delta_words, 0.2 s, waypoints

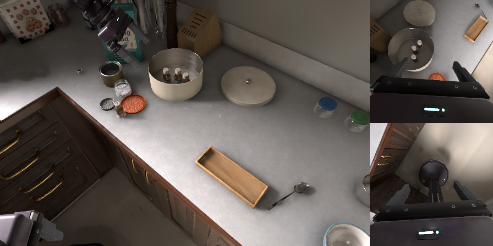R -192 373 19, 0 100 0, 6 0 -100, 110. L -137 444 607, 63 78 -8, -11 -1 -99, 110. Camera 645, -1 80 60, 100 1 0

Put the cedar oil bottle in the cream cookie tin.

done
